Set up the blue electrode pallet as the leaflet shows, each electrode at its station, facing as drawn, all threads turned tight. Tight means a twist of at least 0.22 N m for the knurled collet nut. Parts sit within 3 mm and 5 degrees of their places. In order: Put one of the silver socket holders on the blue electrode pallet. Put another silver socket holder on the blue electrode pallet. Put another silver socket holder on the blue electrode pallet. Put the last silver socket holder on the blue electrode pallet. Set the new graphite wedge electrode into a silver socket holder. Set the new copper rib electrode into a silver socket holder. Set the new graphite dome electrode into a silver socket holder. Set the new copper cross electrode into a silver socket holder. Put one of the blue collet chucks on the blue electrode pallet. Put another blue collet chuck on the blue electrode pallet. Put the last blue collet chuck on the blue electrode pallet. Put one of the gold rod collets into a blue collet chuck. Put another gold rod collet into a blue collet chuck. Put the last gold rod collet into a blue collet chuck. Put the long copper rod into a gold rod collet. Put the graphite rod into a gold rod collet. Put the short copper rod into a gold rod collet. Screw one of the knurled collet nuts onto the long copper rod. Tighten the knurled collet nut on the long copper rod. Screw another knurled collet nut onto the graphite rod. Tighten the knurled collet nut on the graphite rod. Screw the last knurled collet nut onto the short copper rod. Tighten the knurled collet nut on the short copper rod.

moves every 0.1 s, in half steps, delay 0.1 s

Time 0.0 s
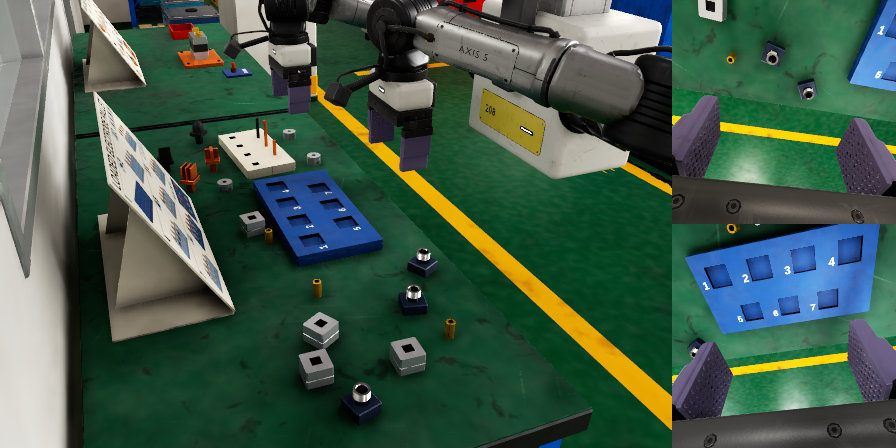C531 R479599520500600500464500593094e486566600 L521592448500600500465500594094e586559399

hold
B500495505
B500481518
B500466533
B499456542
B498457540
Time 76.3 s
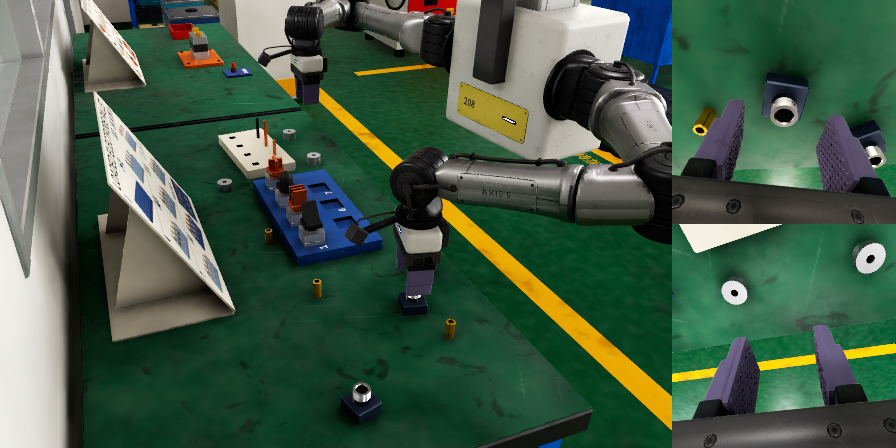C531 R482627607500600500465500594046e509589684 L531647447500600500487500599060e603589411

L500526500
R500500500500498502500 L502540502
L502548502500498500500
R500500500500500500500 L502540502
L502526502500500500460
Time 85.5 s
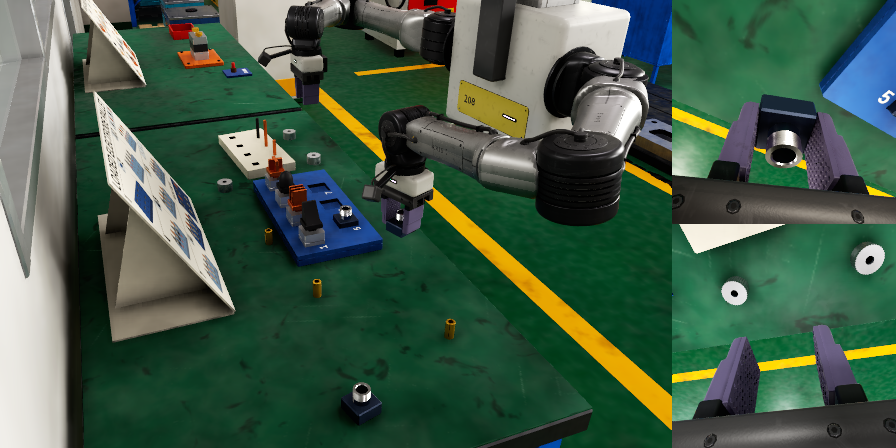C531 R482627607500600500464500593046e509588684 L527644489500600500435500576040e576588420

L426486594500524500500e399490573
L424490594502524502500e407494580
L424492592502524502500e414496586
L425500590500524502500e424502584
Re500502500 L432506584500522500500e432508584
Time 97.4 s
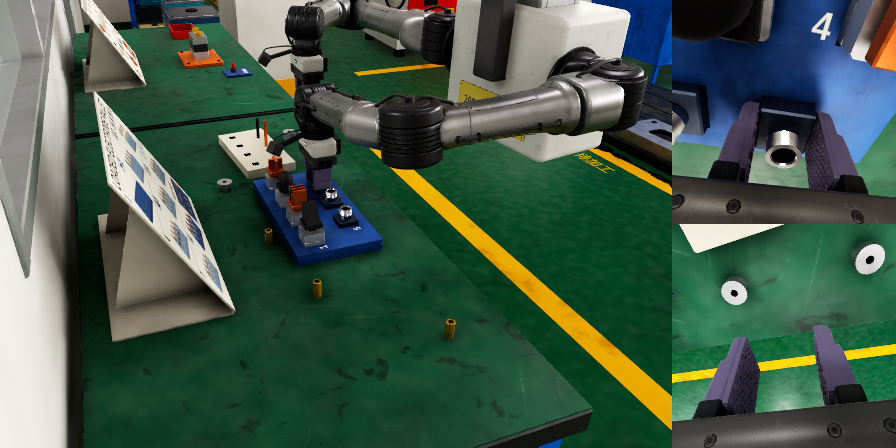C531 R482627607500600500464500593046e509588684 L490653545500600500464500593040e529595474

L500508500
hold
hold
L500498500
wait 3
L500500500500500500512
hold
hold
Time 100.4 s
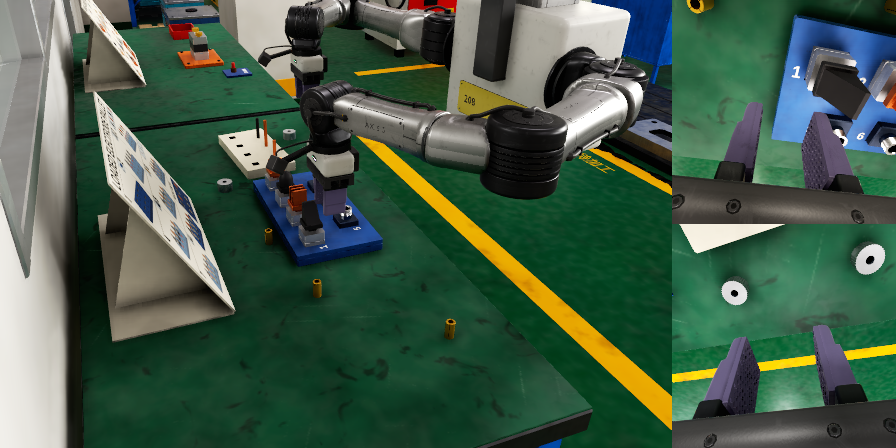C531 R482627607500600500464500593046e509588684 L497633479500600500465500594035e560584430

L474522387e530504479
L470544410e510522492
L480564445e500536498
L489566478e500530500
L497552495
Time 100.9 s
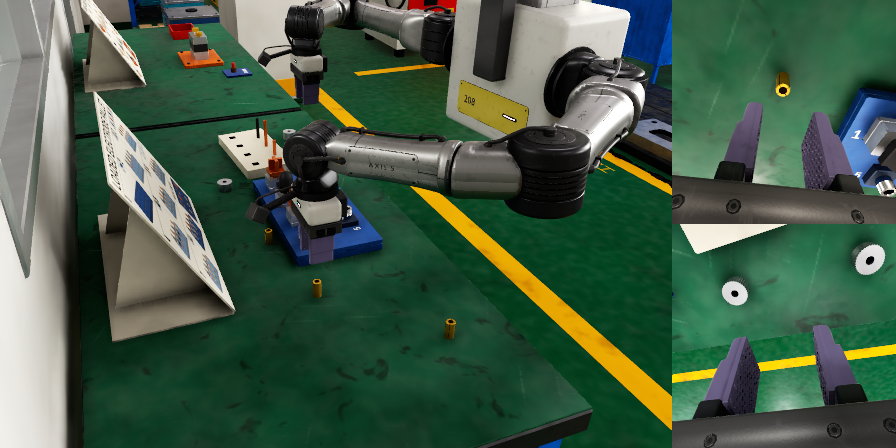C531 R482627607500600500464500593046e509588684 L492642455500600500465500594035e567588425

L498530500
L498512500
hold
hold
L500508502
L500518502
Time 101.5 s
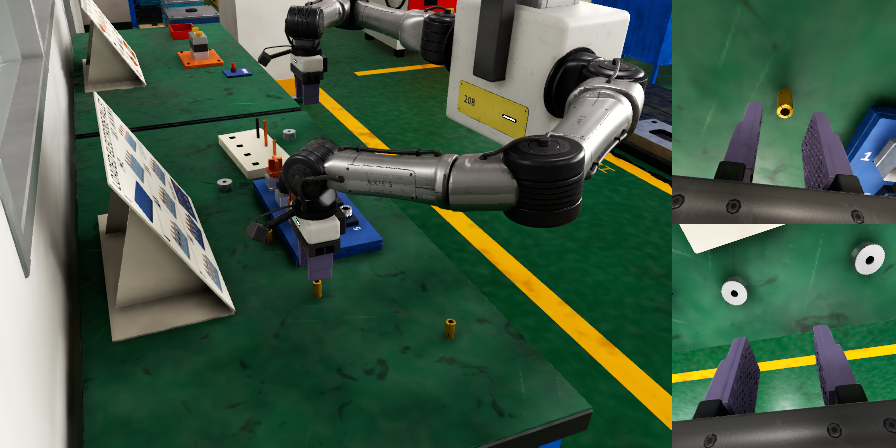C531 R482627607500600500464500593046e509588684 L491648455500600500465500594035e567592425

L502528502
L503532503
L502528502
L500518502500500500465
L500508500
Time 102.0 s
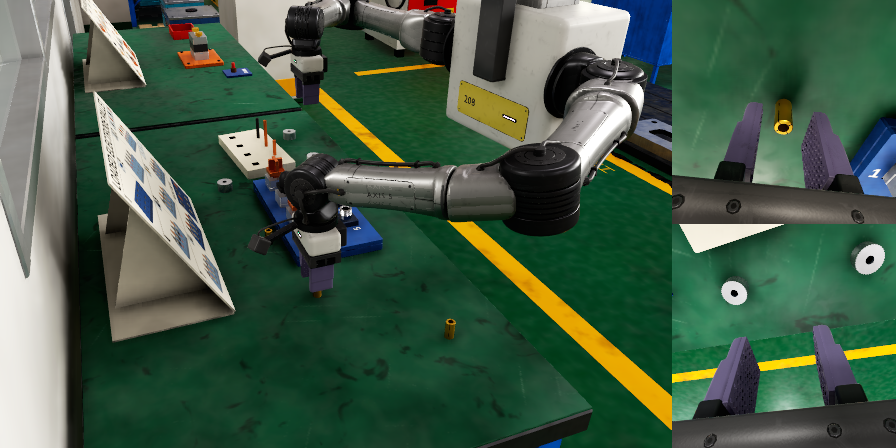C531 R482627607500600500464500593046e509588684 L492655456500600500465500594035e567595426

hold
hold
hold
L500500500
hold
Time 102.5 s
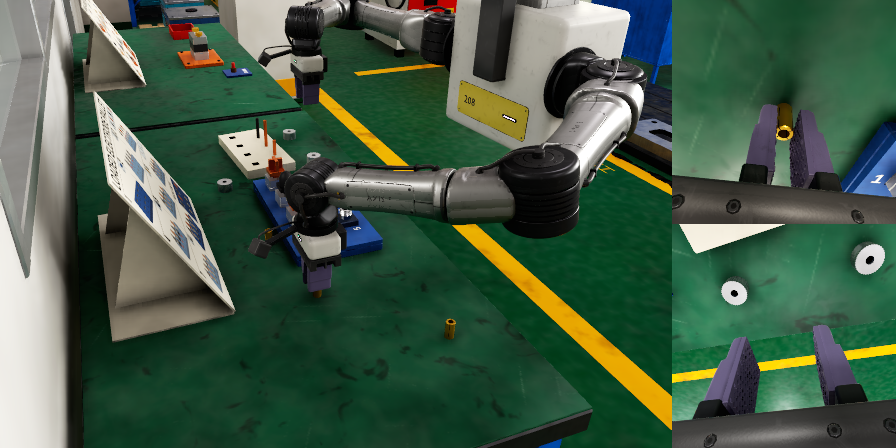C531 R482627607500600500464500593046e509588684 L492656456500600500465500594014e567596426

hold
L500498500
L500488500
L500476500
L500460502
L502446508
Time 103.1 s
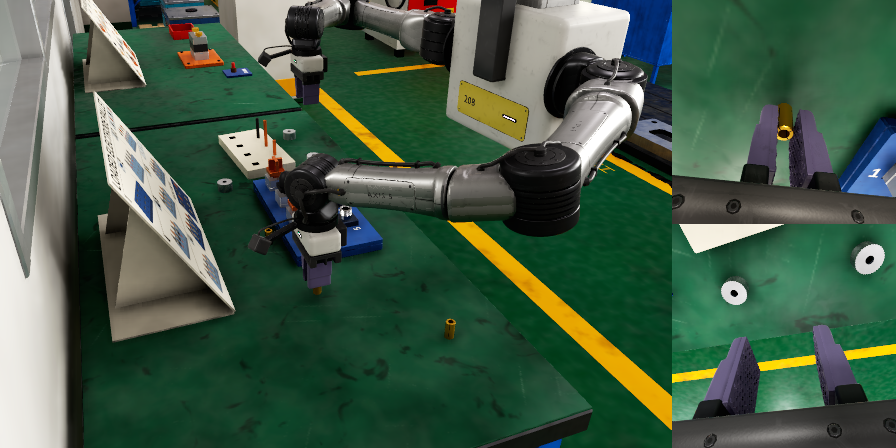C531 R482627607500600500464500593046e509588684 L492653456500600500465500594014e567595425

L508434537
Re500498500 L517432568e489460506
L523442597e481460514
L528458611
L529472616
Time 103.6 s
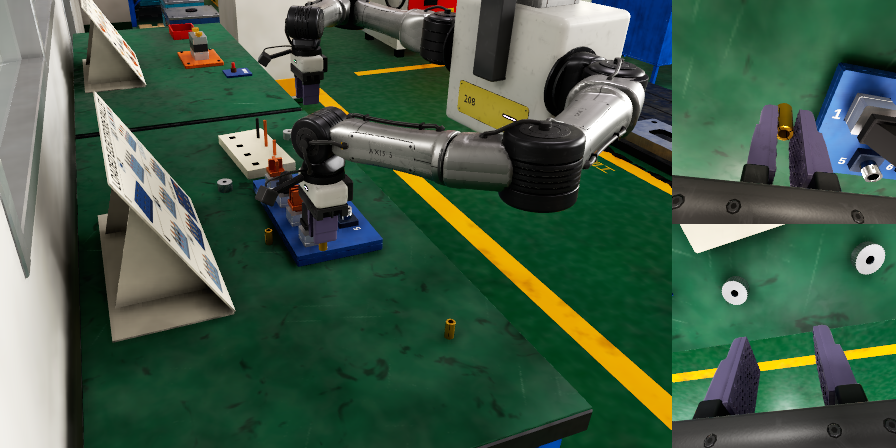C531 R482627607500600500464500593046e509588684 L495637469499600499465500594014e565586427

L530476618
L530484618
L528494613
L521514590
L515530562
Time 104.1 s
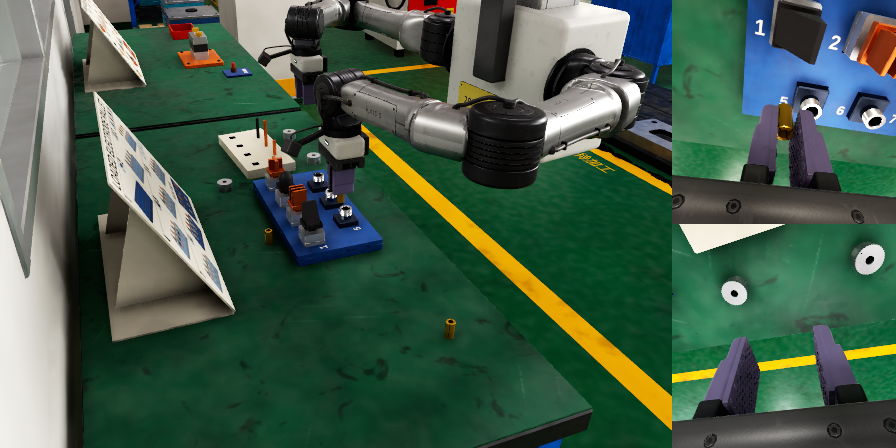C531 R482627607500600500464500593046e509589684 L503632499500600499465501594014e554583436

L508534529
L502528508
L500516500e502502498
hold
hold
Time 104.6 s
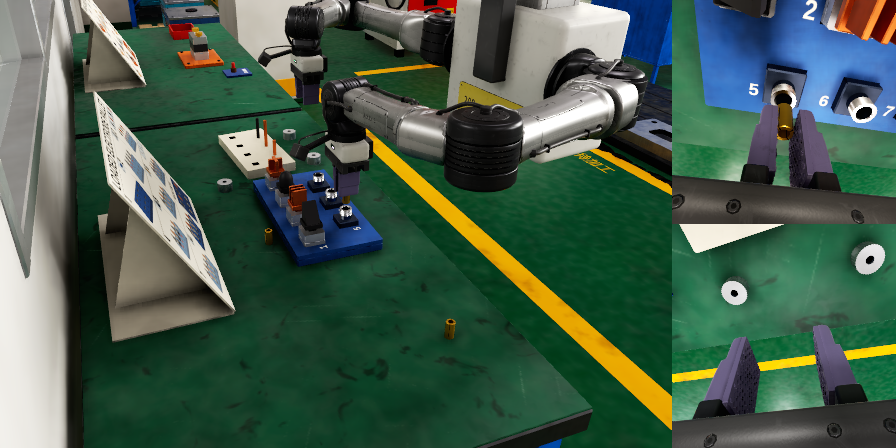C531 R482627607500600500464500593046e509589684 L505639508500600500465500594014e550586440

hold
L499504496509500502500
L499506496516500507500
L499508496518500506500
L500510498516500507500
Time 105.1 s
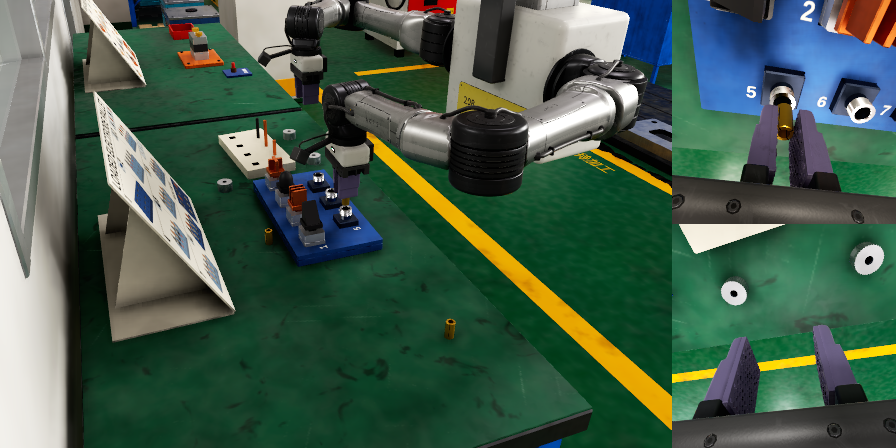C531 R482627607500600500464500593046e509589684 L504640507498600506465494593014e552588438

L500510500
L500508500
L500506500
L502504498
L503502495
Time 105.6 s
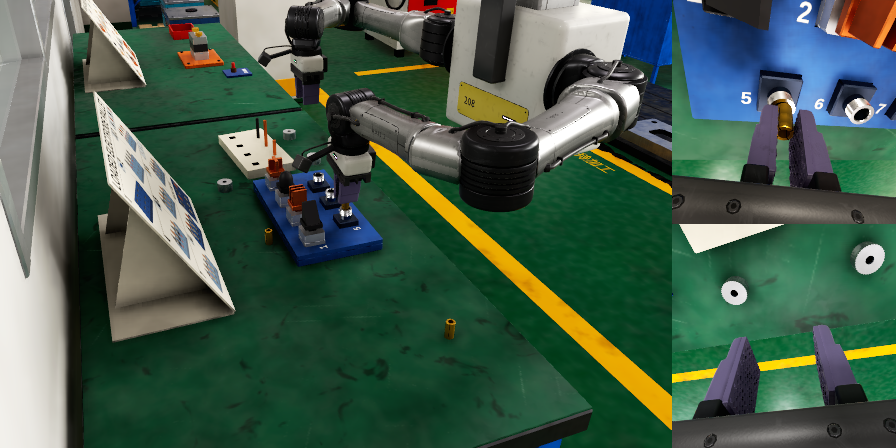C531 R482627607500600500464500593046e509589684 L504642507495599512465486593014e554591435

L503504493
L500504498495500497500
L498502502489500494500
L497500505482500494500
L497500505480500494500
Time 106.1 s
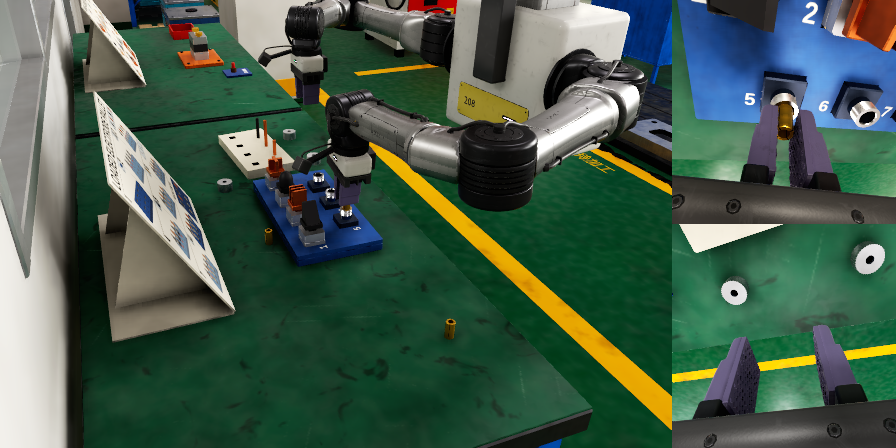C531 R482627607500600500464500593046e509589684 L505642507497600509465490593014e553591436

L498500502487500495500
hold
hold
hold
L500502500
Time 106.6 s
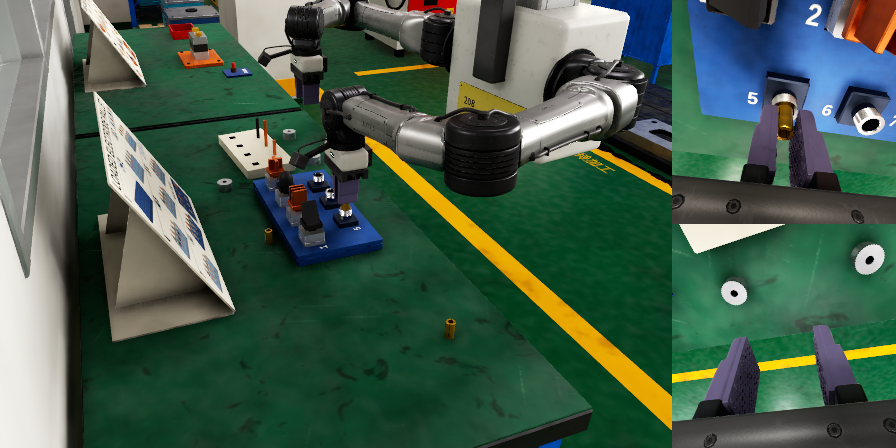C531 R482627607500600500464500593046e509589684 L504643507500600500464500593014e550589440

L500506500
L500510500
L500512500
L500512500
L500512500
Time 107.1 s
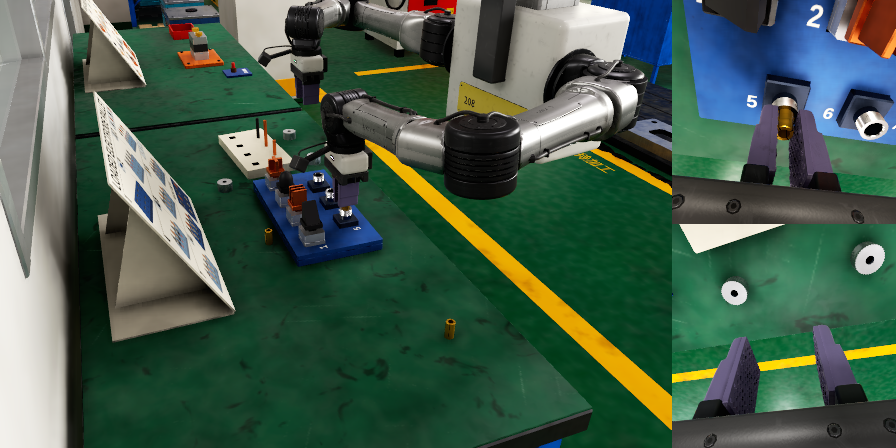C531 R482627607500600500464500593046e509589684 L504644507500600500464500593014e550590440

L500512500
L500508500
hold
hold
L500502500500500500513
hold
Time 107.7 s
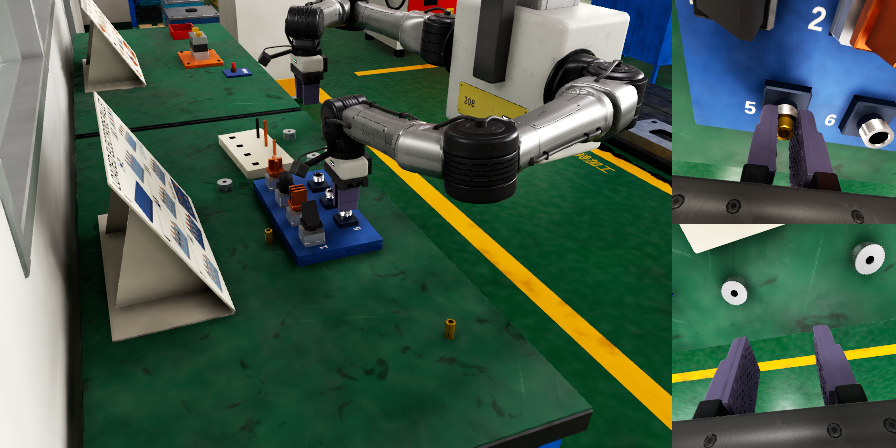C531 R482627607500600500464500593046e509589684 L504647507500600500464500593014e550591440

hold
hold
hold
hold
L500494500500500500508
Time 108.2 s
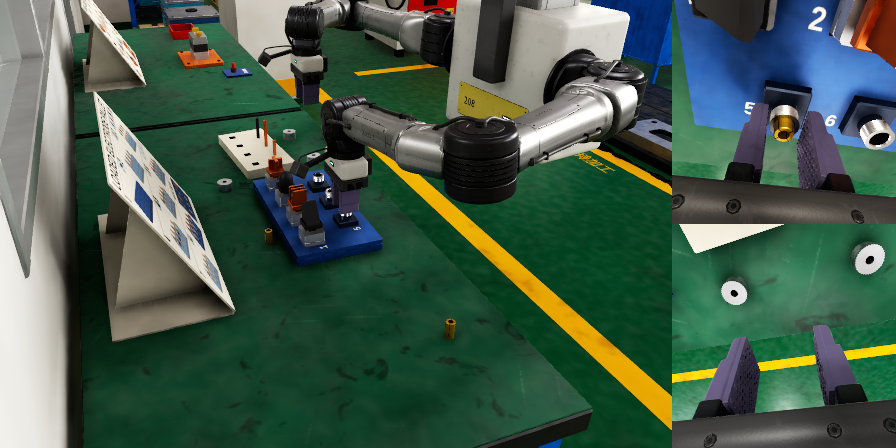C531 R482627607500600500464500593046e509589684 L504647507500600500464500593027e550591440

L502484500
L508476488
L521478455
L538486420e565484439
L551494397e585488428
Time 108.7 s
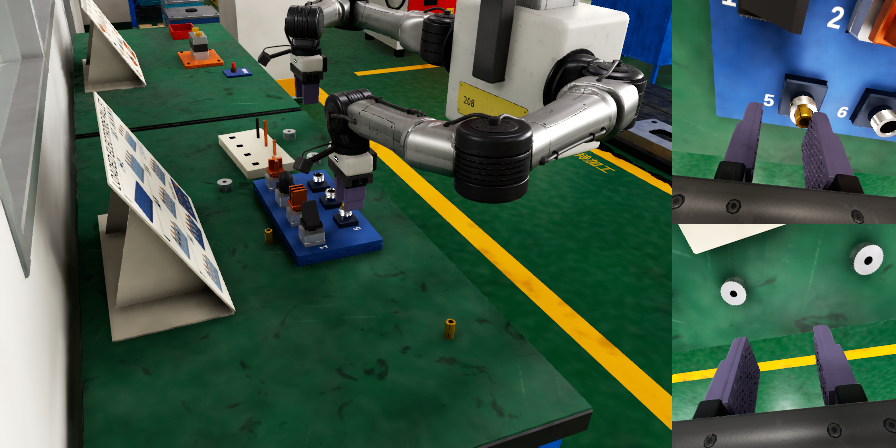C531 R482627607500600500464500593046e509589684 L507643501500600500464500593035e553589436

L556500390e600494425
L556504388e610500429
L556504388e612500439
L557504387e614500449
L557506387e615502457
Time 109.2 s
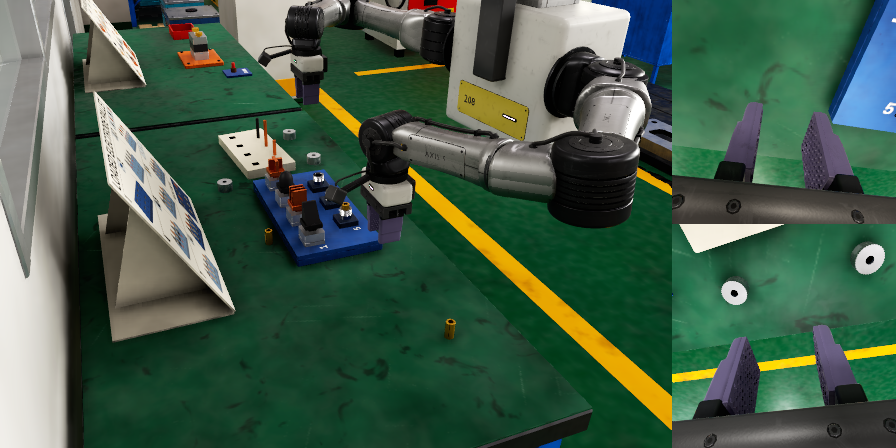C531 R482627607500600500464500593046e509588684 L522643472500600500464500593035e579588418

L556506388e610506468
L554504388e608500477
L554508388e603500484
L553508394
L544510411
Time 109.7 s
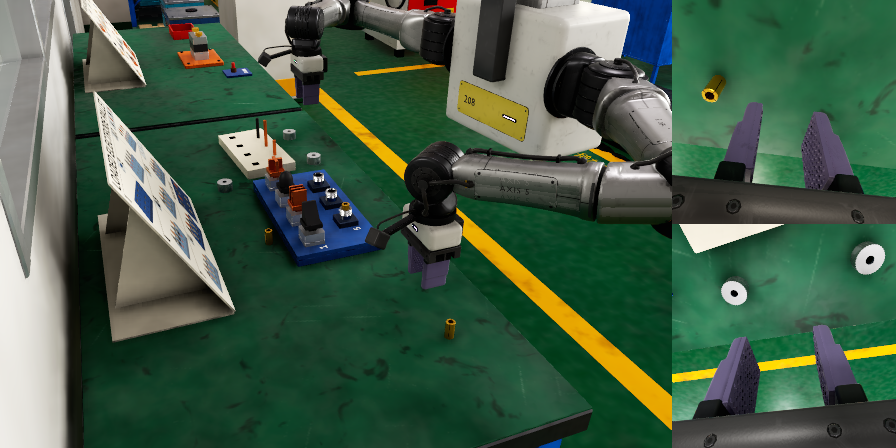C531 R482627607500600500464500593046e509588684 L537644442500600500464500593035e609588410

L532514432
L518516461
L509516484
L503510495
hold
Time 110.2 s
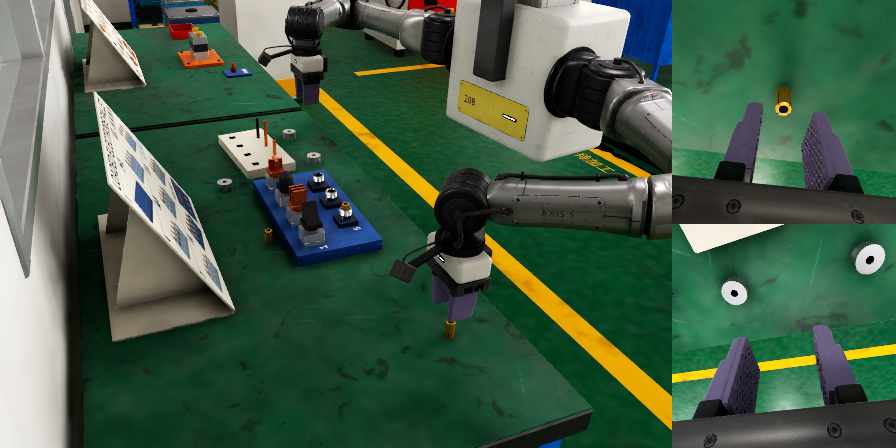C531 R482627607500600500464500593046e509588684 L543648429500600500464500593035e622590410

hold
L498508500
L498518502
L500528502
L500530502
L500526500
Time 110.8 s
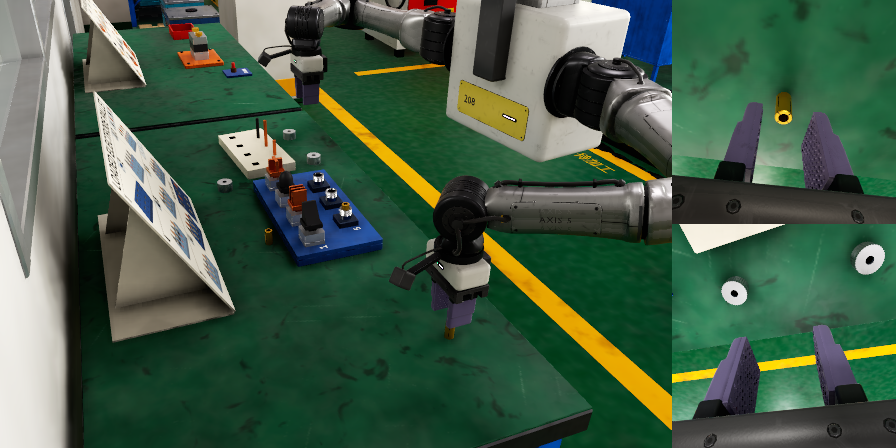C531 R482627607500600500464500593046e509588684 L543652429500600500464500593035e621591410

L500518500500500500465
L500508500
hold
hold
hold
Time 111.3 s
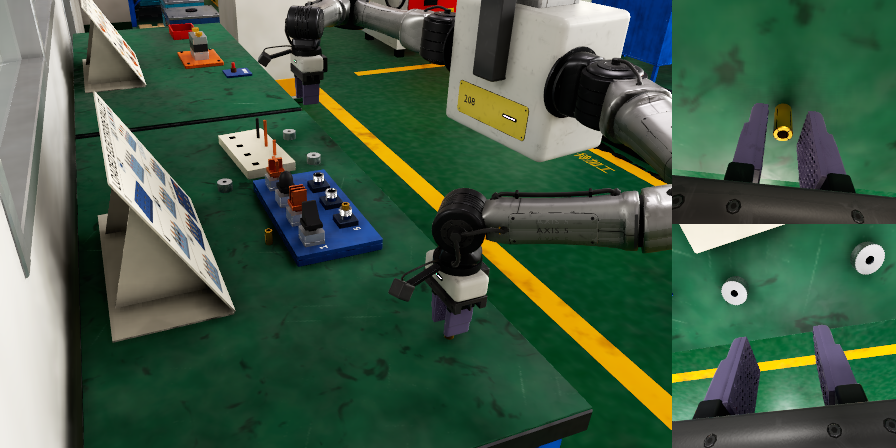C531 R482627607500600500464500593046e509588684 L543656429500600500464500593022e621593410

hold
L500498500
L500488500
L500474502
L496460509
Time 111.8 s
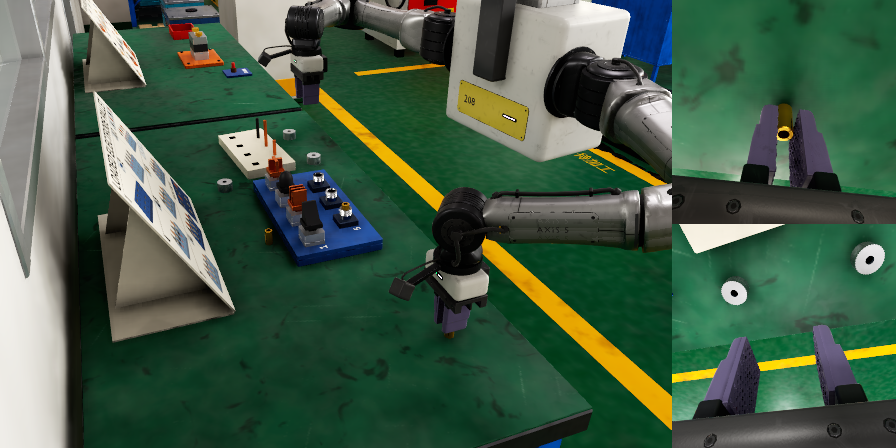C531 R482627607500600500464500593046e509588684 L543655429500600500464500593014e621592410

L487454525
L470462562e455482500
L455470594e425484502
L445478614e404488509
L444482619e393494515
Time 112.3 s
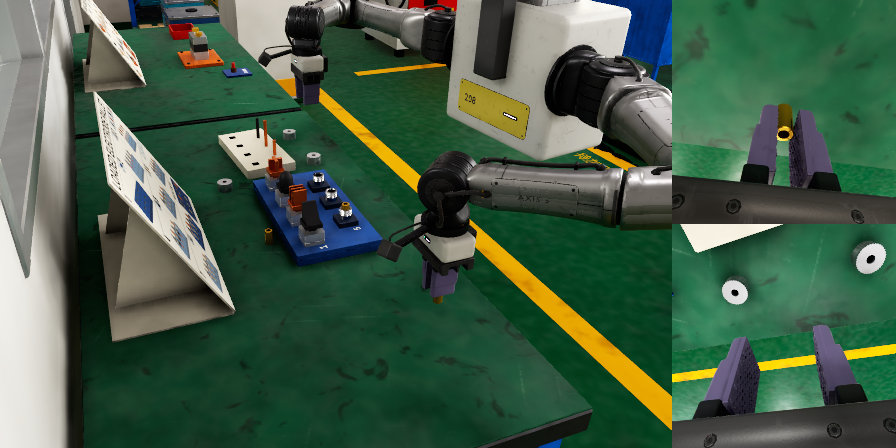C531 R482627607500600500464500593046e509587684 L538645441500600500464501593014e612589410

L444482619e388492522
L444482619e382490534
L444484619e384486541
L445484616
L445482616
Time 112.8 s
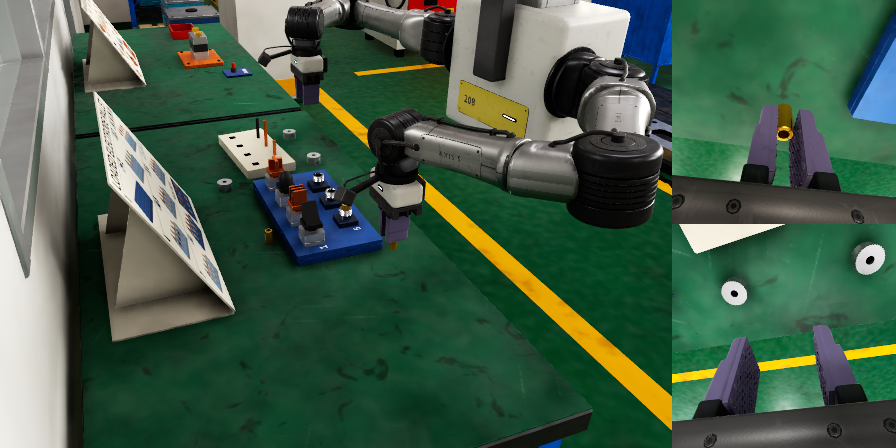C531 R482627607500600500464500593046e509589684 L523640473501600499464501593014e582586417

L444484619
L444484619
L443484617e404488584
L445486616e413486588
L446490612
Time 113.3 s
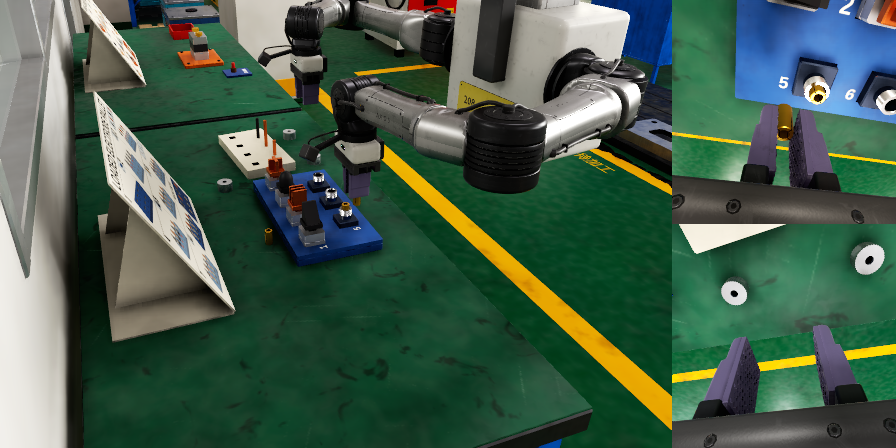C531 R482627607500600500464500593046e509589684 L508636504501600500464501593014e553584437

L455500596
L467510573
L482520539
L494524511
L500518498
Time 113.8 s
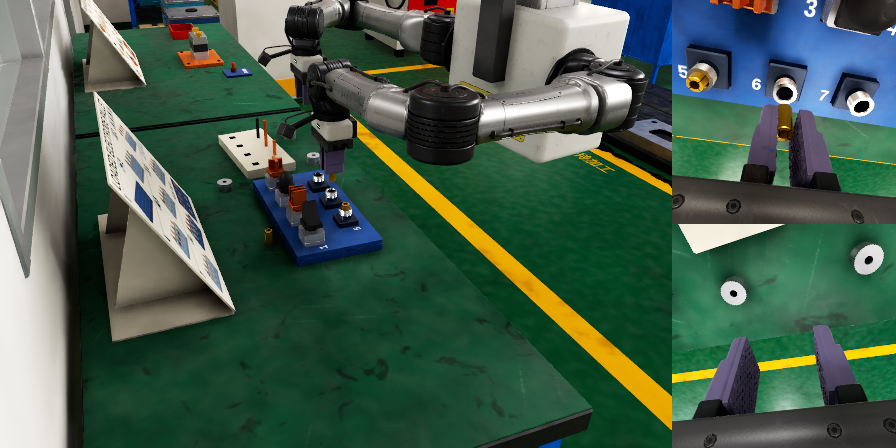C531 R482627607500600500464500593046e509589684 L497637527501600500464501593014e538585456

hold
hold
hold
L500502498509500504500
L499506496516500507500
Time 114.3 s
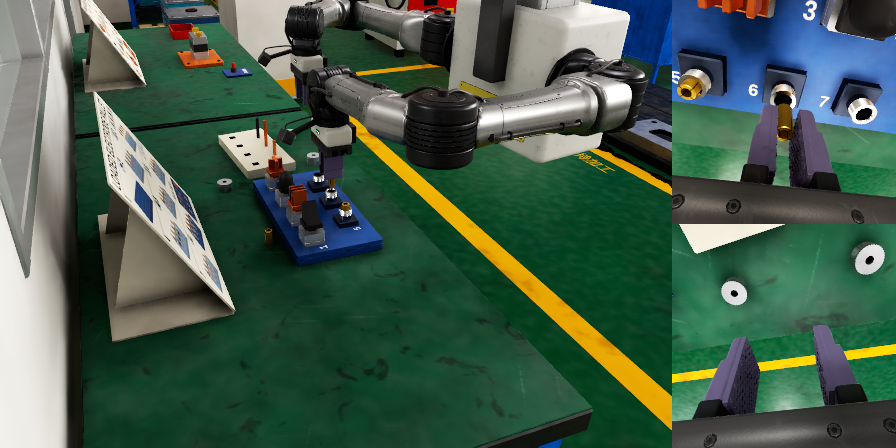C531 R482627607500600500464500593046e509589684 L497639526500600500464500593014e538586456

L499510496518500506500
L500510498515500505500
L500508502509500504500
L500508500
L500506498
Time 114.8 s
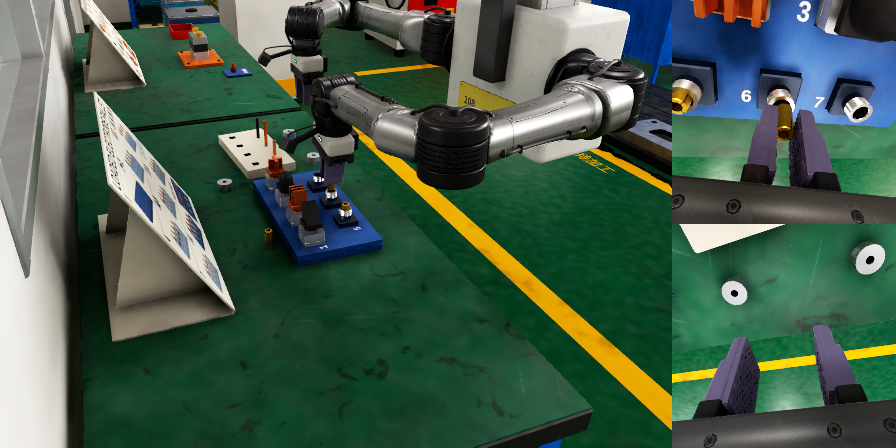C531 R482627607500600500464500593046e509589684 L497641526495599513465487593014e541591450

L501504496
L501502496
L501502496
L500502500495500497500
L500502502489500494500
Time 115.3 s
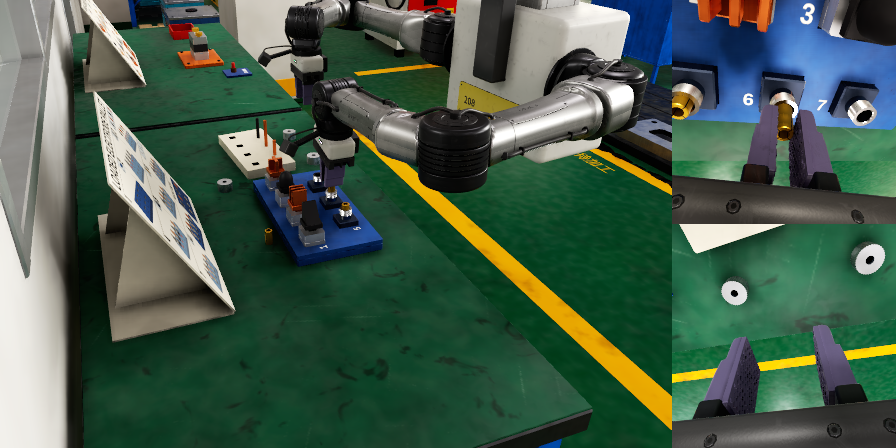C531 R482627607500600500464500593046e509589684 L497642525495599513465486593014e542592449

L499502504482500494500
L497500505480500494500
hold
L500500500496500499500
hold
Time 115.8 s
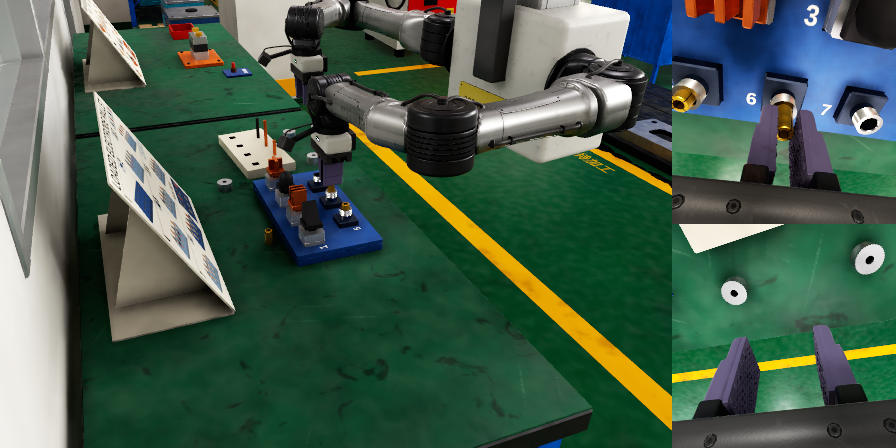C531 R482627607500600500464500593046e509589684 L497642526500600500464500593014e538589455

hold
hold
L500504502
L500508500
L500512500
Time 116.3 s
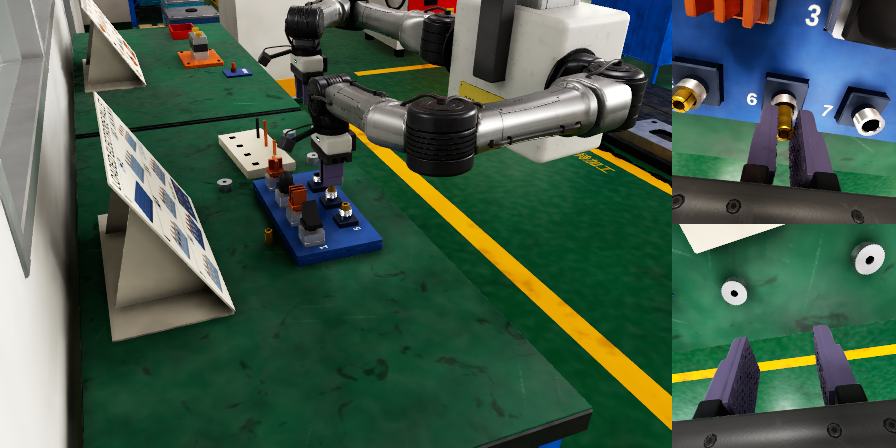C531 R482627607500600500464500593046e509589684 L497643526500600500464500593014e538589455

L500512500e498500502
L500512500
L500512500
L500512500
hold
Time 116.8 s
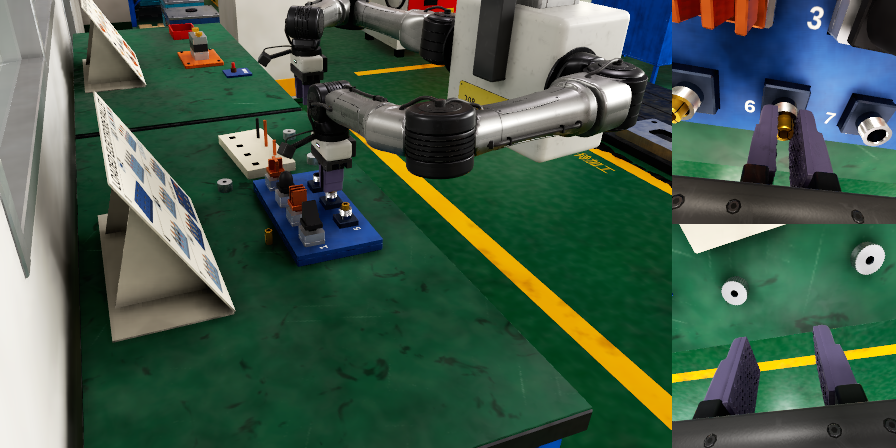C531 R482627607500600500464500593046e509588684 L497646526500600500464500593014e538590456

hold
L500500500500500498513
hold
L500500500500500500500
hold
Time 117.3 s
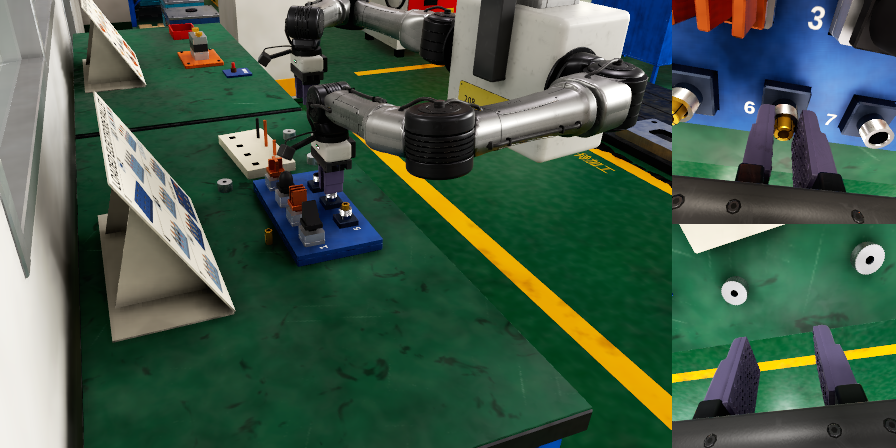C531 R482627607500600500464500593046e509588684 L497647526500600500465500593022e538590456

L500500500500500500508
L500492500
L500478500
L492456491
L479436480
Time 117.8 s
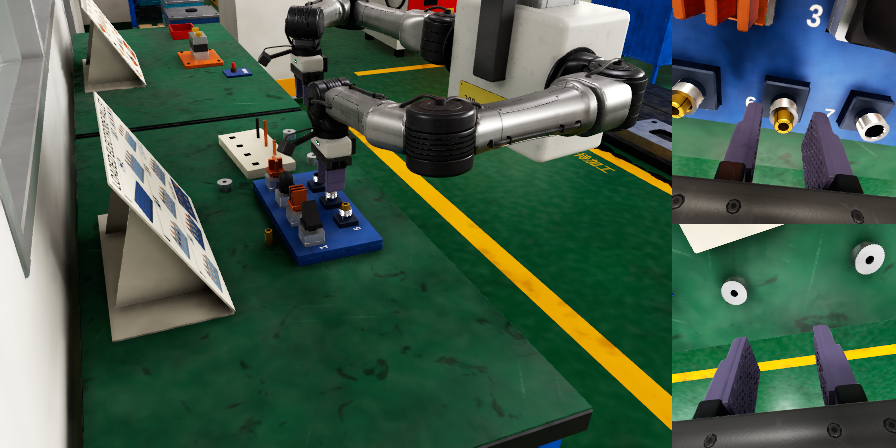C531 R482627607500600500464500593046e509588684 L497644526500600500465500594035e538589456

L456444458
L433468435
L417488420e505494493
L414496416500500502500e503498495
L417512420e498508502
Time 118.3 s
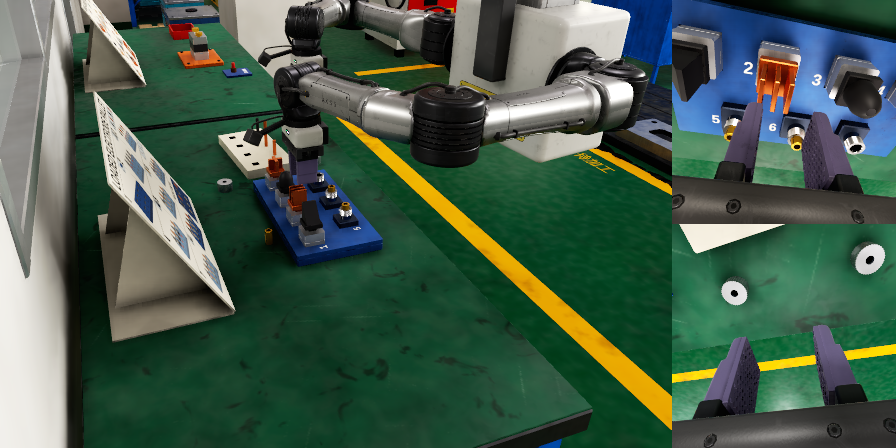C531 R482627607500600500464500593046e509588684 L482634511500600500465500594035e539584453

L425532426
L445550446
L471562471
L488558490
L498540498
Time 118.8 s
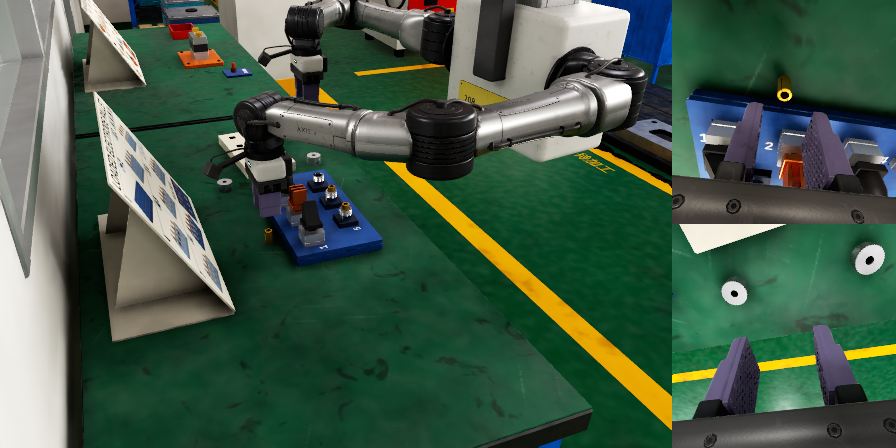C531 R482627607500600500464500593046e509588684 L467644497500600500465500594035e538590455

L500520500
L500508500
hold
hold
L500508500
L500518500
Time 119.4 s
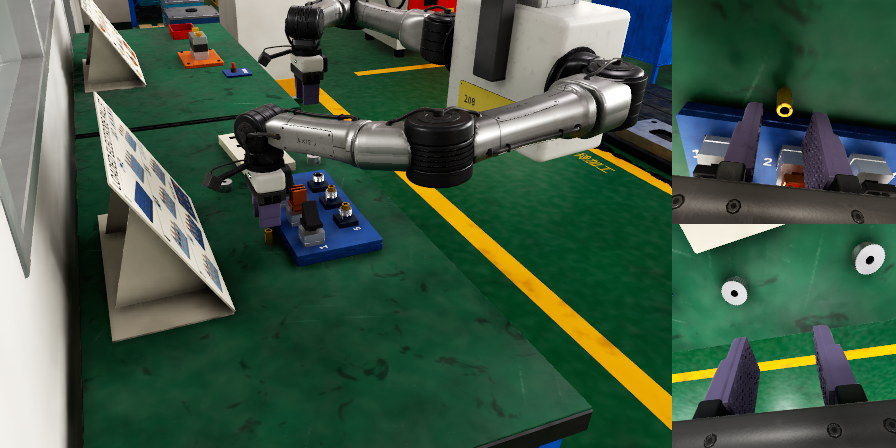C531 R482627607500600500464500593046e509588684 L467648497500600500465500594035e538593456

L500528502
L500530502
L500526502
L500518502500500500465
L500508500
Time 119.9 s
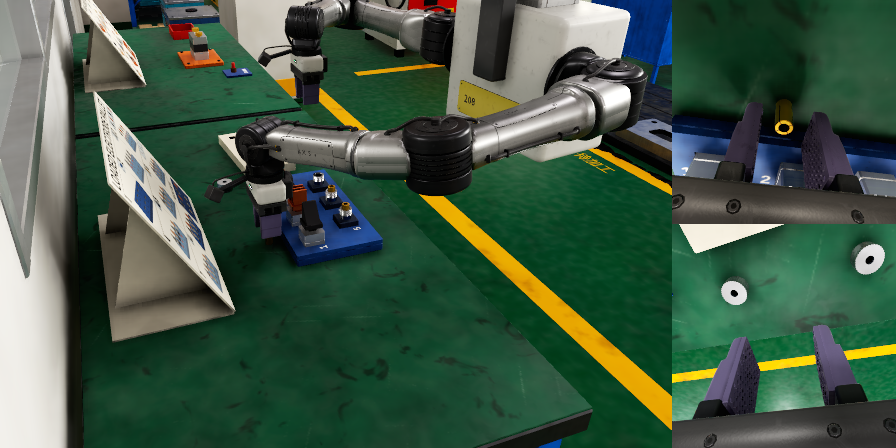C531 R482627607500600500464500593046e509588684 L467654497500600500465500594035e538597457

hold
L500500500
hold
hold
hold
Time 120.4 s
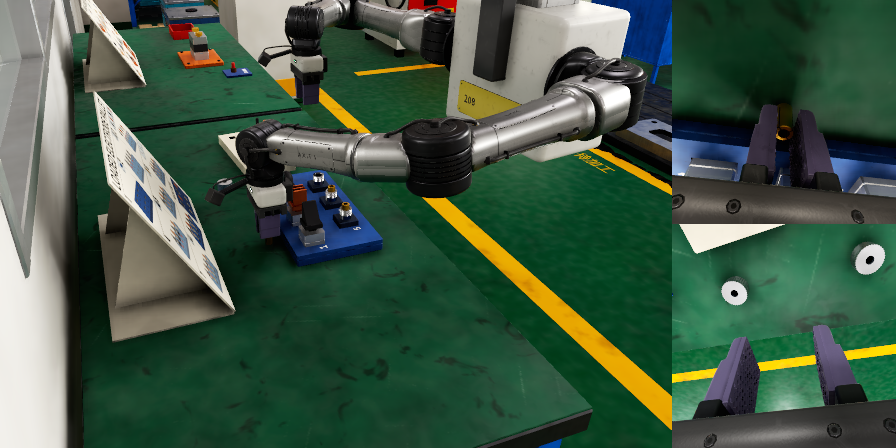C531 R482627607500600500464500593046e509588684 L467655497500600500465500594014e538598457

hold
L500498500
L500488500e498488500
L500474500e500480498
L500454500e499470496
L503436503
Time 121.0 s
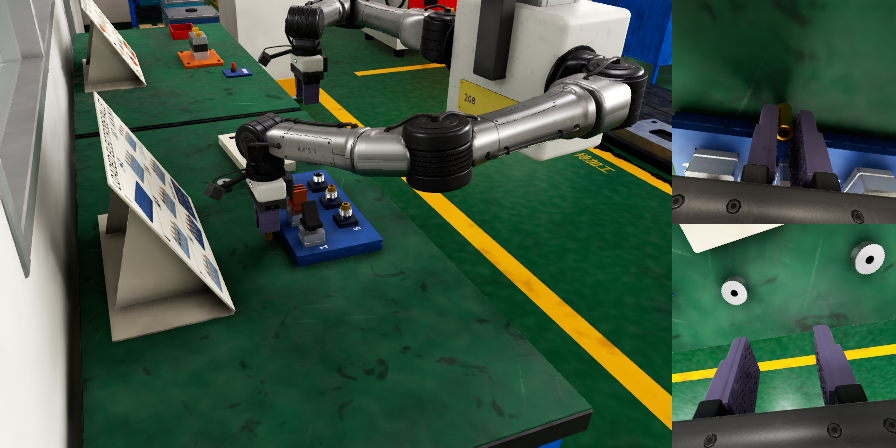C531 R482627607500600500464500593046e509588684 L467652497500600500465500594014e538595457

L511414520
L519402543
L534418574
L548444598e487462525
L555472613e483474534
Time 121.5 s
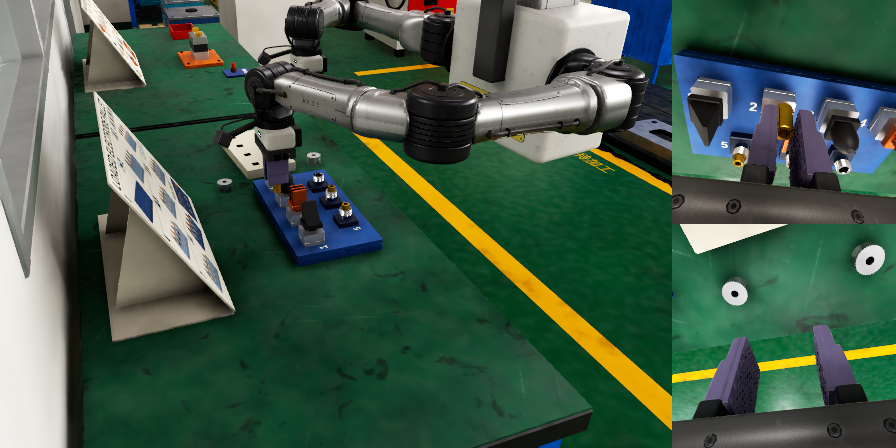C531 R482627607500600500464500593046e509589684 L473630509499600500465500594014e537584457

L556492619e479486543
L556508619e476500550
L555516611e476506552
L544532589e480516547
L530542563e485522536
